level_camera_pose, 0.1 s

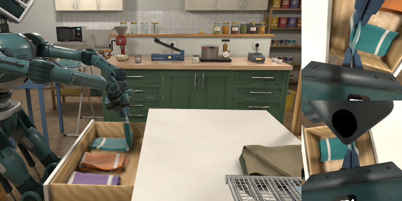R -138 447 1285, 19 84 50, 98 -19 -5, 3. L -131 470 1371, 18 97 -13, -98 19 6, 7. Base. Camera 1312, 0 28 96, 100 0 0
R465612571519584550598481495003 L467617593518597487402519506007 B500500500

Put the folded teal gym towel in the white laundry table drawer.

R462612572517585550599484495000 L465618593516598487402517506005
